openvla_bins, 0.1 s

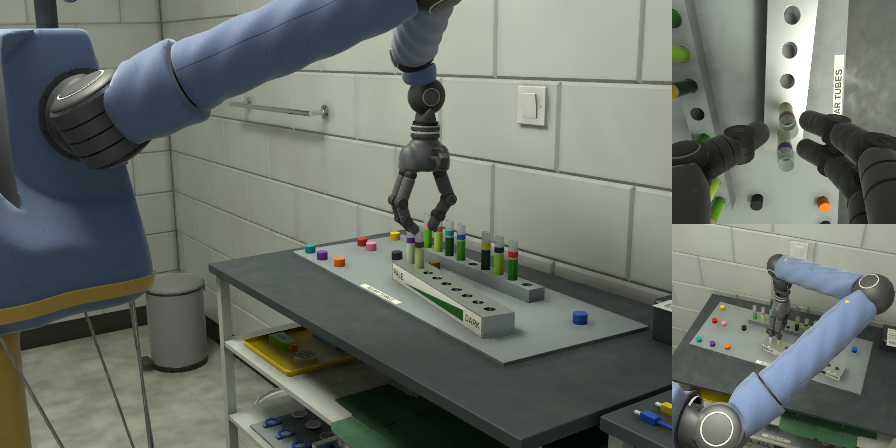R 181 -3 1680, -1 98 21, -94 6 -33, 27, tips 0 -25 176, 15 24 178, -15 24 178. Camera 523, -3 -97 -22

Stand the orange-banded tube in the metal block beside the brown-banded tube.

131 121 138 128 125 127 52 128 128 128 128 128 128 128 128 128
